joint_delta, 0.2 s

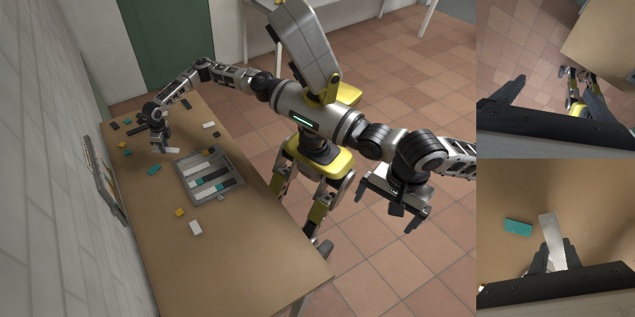R joints 65 83 -72 90 86 -82 62, 390 -503 64, 1 -1 -100, -81 -58 0, 29. L joints 170 67 -132 107 -54 115 -143, 301 349 377, 0 0 -100, 0 -100 0, 110. Torso joints 414. Base. Camera 757 368 975, -44 -48 -75, -69 72 -5

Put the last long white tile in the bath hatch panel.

R475532495645492519406490
